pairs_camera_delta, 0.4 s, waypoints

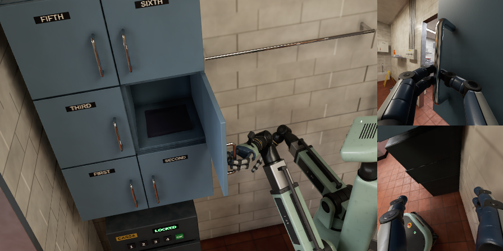R 336 199 2101, -67 68 29, -7 -44 89, 126, tips 0 -75 146, 12 74 147, -12 74 147. L 154 135 1386, -60 33 -73, -80 -33 51, 0, tips 0 3 141, 12 -7 144, -12 -6 144. Camera 2299, -9 -78 -62

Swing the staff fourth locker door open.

R: position x=+0 y=+0 z=+0 | L: position x=+49 y=-16 z=+15 rotation rx=-0.8 ry=-6.5 rz=-6.1 grip=+9 thumb thumb_x=+0 thumb_y=+10 thumb_z=+4 index index_x=+0 index_y=-7 index_z=+3 middle middle_x=+0 middle_y=-6 middle_z=+3
